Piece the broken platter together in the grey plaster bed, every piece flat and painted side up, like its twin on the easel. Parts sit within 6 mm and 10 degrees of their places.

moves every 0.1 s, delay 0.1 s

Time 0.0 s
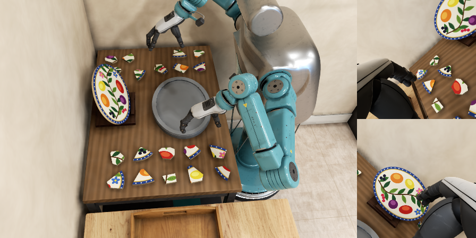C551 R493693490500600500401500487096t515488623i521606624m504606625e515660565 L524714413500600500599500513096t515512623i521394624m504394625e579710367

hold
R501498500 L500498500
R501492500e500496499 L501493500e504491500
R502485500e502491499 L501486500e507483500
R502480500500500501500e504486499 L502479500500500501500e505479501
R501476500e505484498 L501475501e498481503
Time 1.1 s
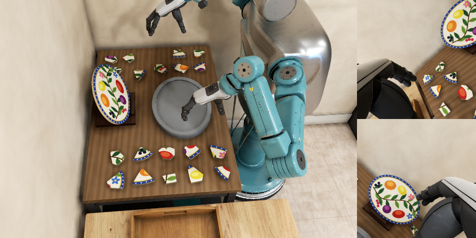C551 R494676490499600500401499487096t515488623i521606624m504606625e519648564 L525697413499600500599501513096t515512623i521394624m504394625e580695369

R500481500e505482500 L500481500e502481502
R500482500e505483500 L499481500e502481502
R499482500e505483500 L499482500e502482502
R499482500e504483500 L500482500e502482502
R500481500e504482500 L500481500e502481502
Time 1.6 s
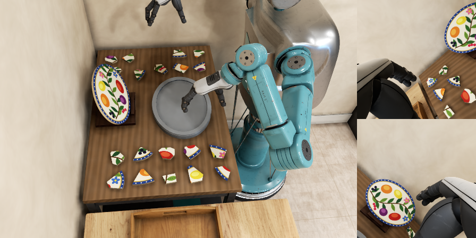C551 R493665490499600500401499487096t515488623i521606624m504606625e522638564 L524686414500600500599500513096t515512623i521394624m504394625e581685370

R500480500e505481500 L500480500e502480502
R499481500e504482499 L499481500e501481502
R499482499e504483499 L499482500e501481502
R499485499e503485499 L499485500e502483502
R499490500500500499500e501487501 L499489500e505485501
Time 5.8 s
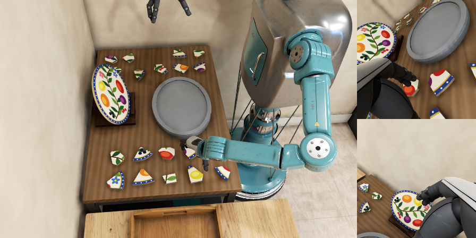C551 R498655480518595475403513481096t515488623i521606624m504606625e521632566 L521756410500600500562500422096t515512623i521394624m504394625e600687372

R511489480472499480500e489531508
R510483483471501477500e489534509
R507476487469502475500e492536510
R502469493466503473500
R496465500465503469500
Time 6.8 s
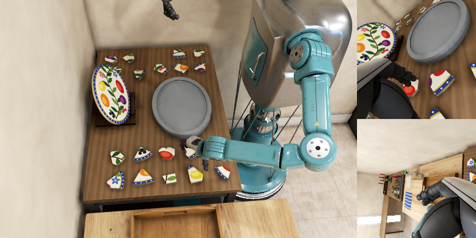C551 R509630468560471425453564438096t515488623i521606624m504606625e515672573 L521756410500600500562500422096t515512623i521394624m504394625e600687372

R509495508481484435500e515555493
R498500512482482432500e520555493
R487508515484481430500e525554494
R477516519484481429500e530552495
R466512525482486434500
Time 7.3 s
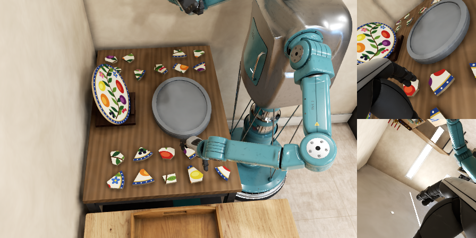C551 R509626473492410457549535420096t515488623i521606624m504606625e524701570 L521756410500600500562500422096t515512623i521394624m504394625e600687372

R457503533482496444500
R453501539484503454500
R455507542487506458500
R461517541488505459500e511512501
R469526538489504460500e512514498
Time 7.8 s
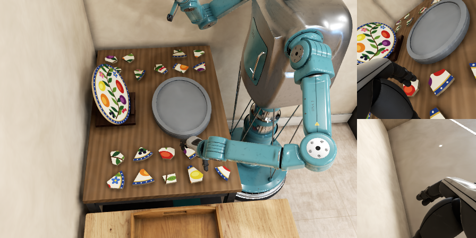C551 R482633494413456479544447427096t515488623i521606624m504606625e535717570 L521756410500600500562500422096t515512623i521394624m504394625e600687372

R476534534491503460500e513513497
R484540530492501461500e512511499
R494544527493500463500e512511499
R500549526495501464500e513511500
R502556528497503464500e516511502
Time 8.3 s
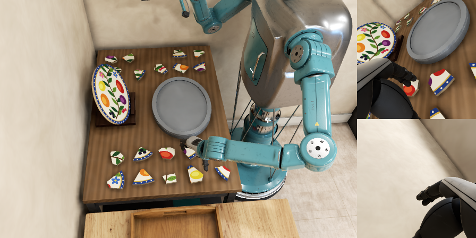C551 R473657511404522483493423437096t515488623i521606624m504606625e542723571 L521756410500600500562500422096t515512623i521394624m504394625e600687372

R504567535500506463500e520513504
R508574541502508463500e523515506
R515574542503509464500e524514508
R522569541503509465500e524512508
R529564539503509467500e524511507
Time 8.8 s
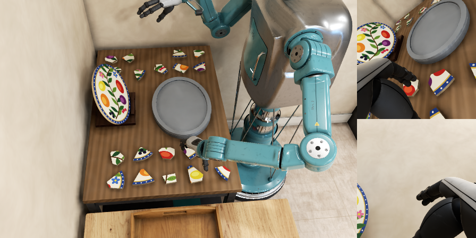C551 R477692530433574492444442440096t515488623i521606624m504606625e553729574 L521756410500600500562500422096t515512623i521394624m504394625e600687372

R533562539502510468500e527511505
R528557536499513473500e530512501
R519550531497516480500e532511497
R513544526497517486500e530509495
R511538524497516489500e528507495
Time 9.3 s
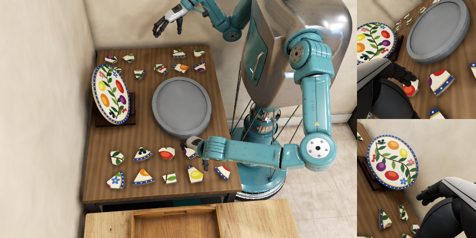C551 R494727551480598500411482459096t515488623i521606624m504606625e572737575 L521756410500600500562500422096t515512623i521394624m504394625e600687372

R512534522498514490500e525506495
R512530519499512492500
R512526516499511493500
R511521514500509494500
R508516511500506496500
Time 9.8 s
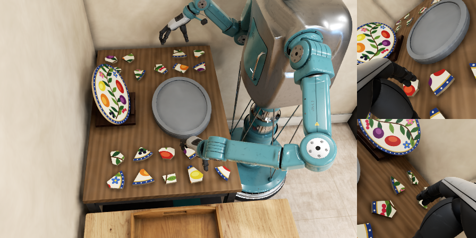C551 R500743561495600500402495480096t515488623i521606624m504606625e582739574 L521756410500600500562500422096t515512623i521394624m504394625e600687372

R506510507500504497500
R503505504
R501502501
hold
hold
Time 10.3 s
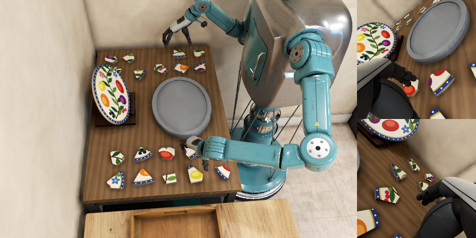C551 R503748564500600500401500487096t515488623i521606624m504606625e586739574 L521756410500600500562500422096t515512623i521394624m504394625e600687372

L500501500
hold
L500501500
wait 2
B499500499
B495503491
L500500500 B487508476
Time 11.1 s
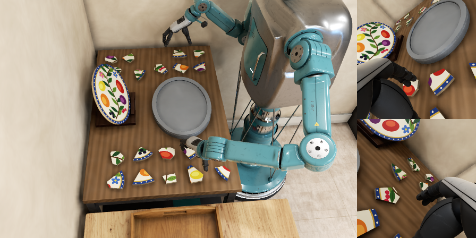C551 R504748565500600500401500487096t515488623i521606624m504606625e588739573 L521757410500600500562500421096t515512623i521394624m504394625e599687372

B478514460
B471518448
B466521439
B464523435
B465523436
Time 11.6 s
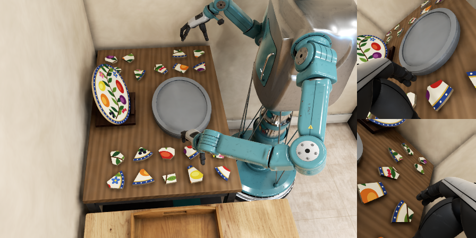C551 R532748576500600500400500506096t515488623i521606624m504606625e619739568 L520757420500600500546500411096t515512623i521394624m504394625e589688368

B468520442
B474516451
B482512465
B491506482
hold
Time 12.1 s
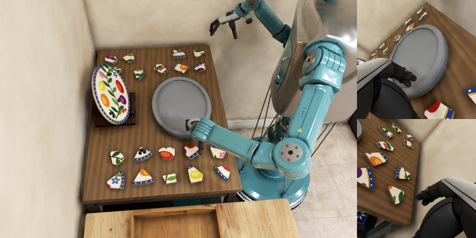C551 R562748581499600500403500524096t515488623i521606624m504606625e643739559 L522757430500600500529500404096t515512623i521394624m504394625e581688367

hold
hold
hold
hold
hold
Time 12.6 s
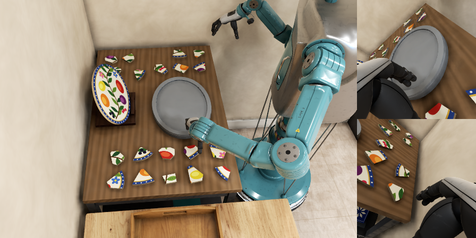C551 R562748581500600500403500524096t515488623i521606624m504606625e642739559 L521757431500600500529500404096t515512623i521394624m504394625e581687367

hold
hold
Li501500500m501500500
Li502500500
Li502500500m502500500
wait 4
L498500498500507500500t500498501i501506501m500503500
L496500496500514500500t500492501i501508501m500508500
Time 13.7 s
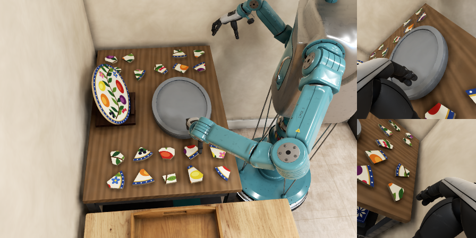C551 R562748581500600500403500524096t515488623i521606624m504606625e642739559 L521757430500600500525500403096t515512623i524396625m506394625e580688367

L495501496500517500500t500490501i500507501m500510500
L496503497500517500500t500494501i500505500m500505500
L497505498500517500500m500504500
L498506498500517500500i500501500m500502500
L499506499500517500500
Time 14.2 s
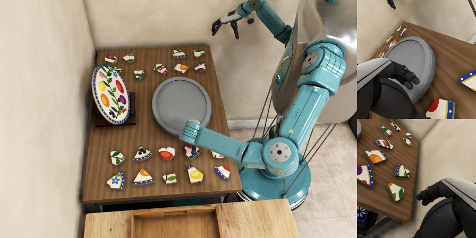C551 R562748581500600500403500524096t515488623i521606624m504606625e642739559 L519759429500600500493500400083t515503626i524405625m506404625e575694372

L499506499499517500500t500500499
L499507499499517500500i500502500m500502500
L499507500500517500500t500492501i500505500m500505500
L500507500500517500500t500499500i500501500m500501500
L500506500500517500500i500498500m500498500
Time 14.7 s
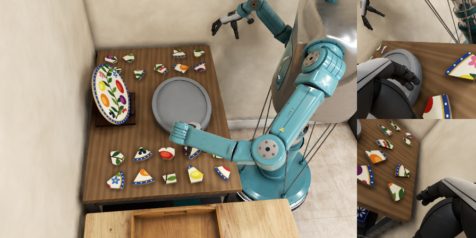C551 R562748581500600500403500524096t515488623i521606624m504606625e642739559 L519762428500600500462500408076t516499625i524408626m506408625e569699379

L500506500499517500500
L499507500499517500500
L499507500500517500500
L500506500500516499500
L500503500500510500500
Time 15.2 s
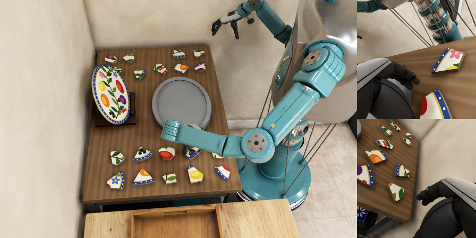C551 R562748581500600500403500524096t515488623i521606624m504606625e642739559 L519766428500600500435501424082t515502625i524405626m506405625e563701387

hold
hold
L500511500499499500500t500499500i500502500m500503500
L500520499t500496500i500504500m500505500
L500520499i500504500m500505500
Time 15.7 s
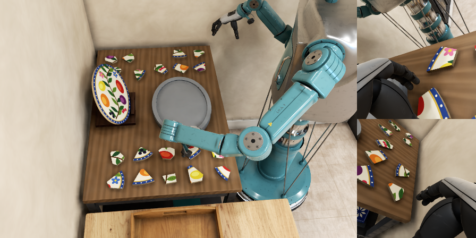C551 R562748581500600500403500524096t515488623i521606624m504606625e642739559 L519770428500600500433500426078t515500625i524407626m506407625e562703389

L500513500t500497500i500504500m500505500
L500507500t500497500i500504500m500505500
L500502500t500497500i500504500m500505500
Lt500497500i500504500m500505500
Lt500497500i500504500m500505500
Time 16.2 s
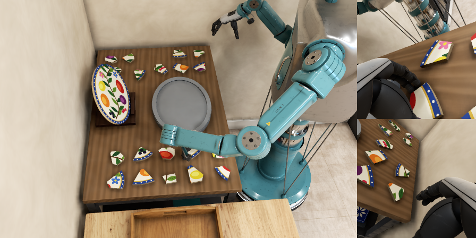C551 R562748581500600500403500524096t515488623i521606624m504606625e642739559 L519774428500600500433500426066t516495625i524413626m506415625e562705391

Lt500497500i500504500m500505500
Lt500497500i500505500m500505500
Lt500497500i500505500m500505500
Lt500496500i500505500m500505500
Lt500501500i500505500m501500500
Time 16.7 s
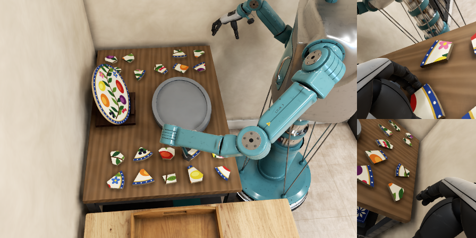C551 R562748581500600500403500524096t515488623i521606624m504606625e642739559 L519774428500600500433500426057t516492625i524420626m506420625e562705391

Li500505500
Lt499500500i500501500m500501500
Lt500495500m500503500
Lt500490499i500502499m500505499
Lt501488499i500504499m500505499
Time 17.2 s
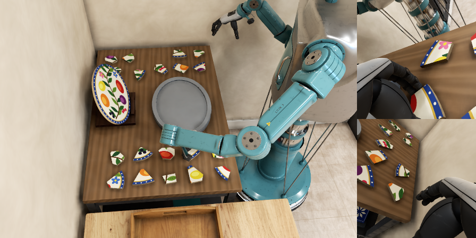C551 R562748581500600500403500524096t515488623i521606624m504606625e642739559 L519774428500600500433500426055t515492625i524422625m507421625e562704391

hold
Lt500489500i499507500m500507499
hold
hold
L500488500500499500500
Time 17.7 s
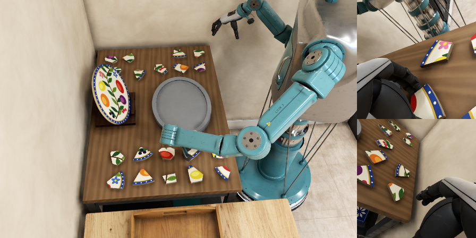C551 R562748581500600500403500524096t515488623i521606624m504606625e642739559 L519774428500600500433500426054t515491625i524423626m507422625e562704391

L500475503500496500500
L501470515500489500500e504489486
L503473528500484500500
L505481538500481500500
L505490543500481500500t501487499i500505499
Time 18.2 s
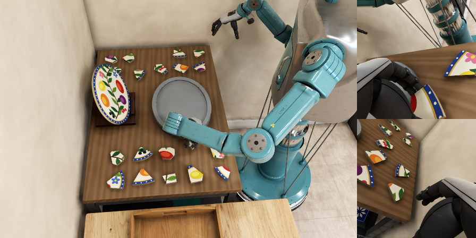C551 R562748581500600500403500524096t515488623i521606624m504606625e642739559 L520761439500600499451499413054t515492625i524424626m507422625e565701385

L505496545501481500500
L505498546501481500500
L505499545501480500500
L505500546501480500500
L505500546500481500500
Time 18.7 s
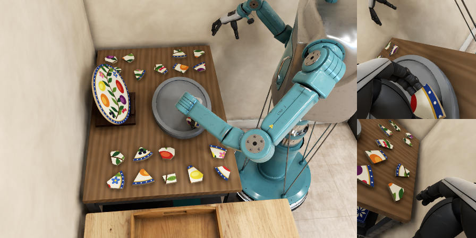C551 R562748581500600500403500524096t515488623i521606624m504606625e642739559 L522760463500600500485499401053t516491625i524423625m507422625e565707390

L506500546500481500500
L505500545501481500500
L505500545501481500500
L505500545500480500500
L505501545500481500500
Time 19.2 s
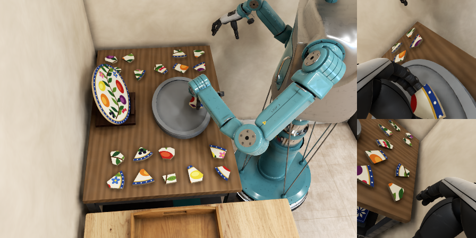C551 R562748581500600500403500524096t515488623i521606624m504606625e642739559 L525760488500600499520499402053t516491625i524423625m507422625e563714403

L505508538500482500500
L504514529500484500500
L502511516501490500500
hold
L500500500
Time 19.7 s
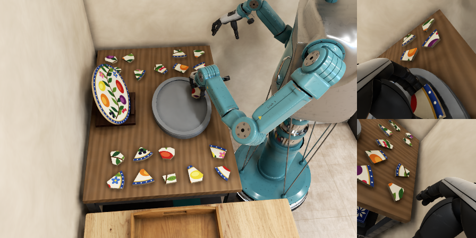C551 R562748581500600500403500524096t515488623i521606624m504606625e642739559 L526764501500600500541500409053t516491625i524423625m507422625e565721414

hold
hold
L500503500
L500507500499501501500
L500509500
L500508500
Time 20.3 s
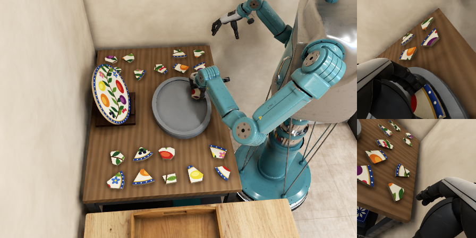C551 R562748581500600500403500524096t515488623i521606624m504606625e642739559 L526766501500600499540499409053t516491625i524423625m507422625e565721414

L501505500
hold
L500500500
hold
Lt500491500i499504500m499504499
L500501500t500497500i500501500m500502500
Lt500501500i500499500m500499500
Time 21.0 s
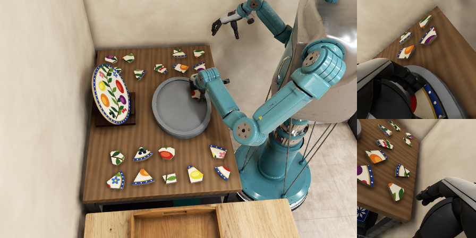C551 R562748581500600500403500524096t515488623i521606624m504606625e642739559 L526768501499600499540500408054t516491625i524423626m506422626e566722414

L500501500t500501500i500499500
L500499500t500501500i500498500m500498500
L499489499t500502500i500497500m500497500
L497479496500498500500t500505500i500493500m500493500
L487479483500495500500t500506500i500489500m500490500
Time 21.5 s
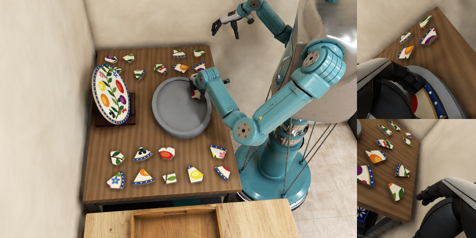C551 R562748581500600500403500524096t515488623i521606624m504606625e642739559 L526765501499600499541500409060t516494625i524420626m507419626e565721413

L477486469500493500500t499503500
L471493460500492500500t499499500e497487473
L469498458500491500500e499487474
L468500458500491500500
L469500458500491500500
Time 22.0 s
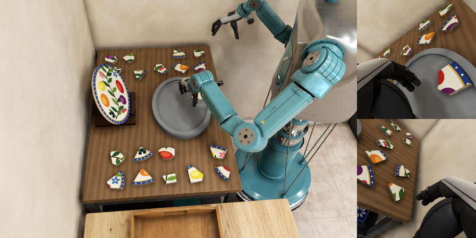C551 R562748581500600500403500524096t515488623i521606624m504606625e642739559 L514760485499600499552500414072t515497625i524410626m507410626e564716403

L469500458500491500500
L469500458500491500500
L469500458500491500500
L469500459500491500500
L469500459500491500500
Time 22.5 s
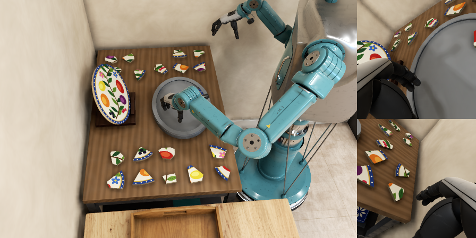C551 R562748581500600500403500524096t515488623i521606624m504606625e642739559 L496760460500600500567500425072t515497625i524410626m507410626e565709393

L469500458500491500500
L469500458500491500500
L470500458499491500500
L469501458499491500500
L471505460500491500500
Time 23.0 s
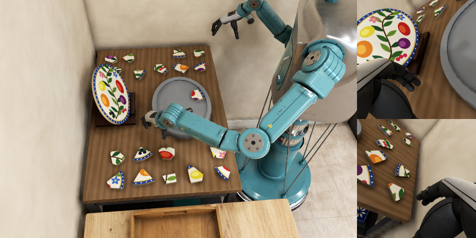C551 R562748581500600500403500524096t515488623i521606624m504606625e642739559 L480760437501600500578499438072t515497625i524410626m507410626e562705392

L477513469500492501500
L484519479500494501500
L492514489499496500500
L497505497
hold
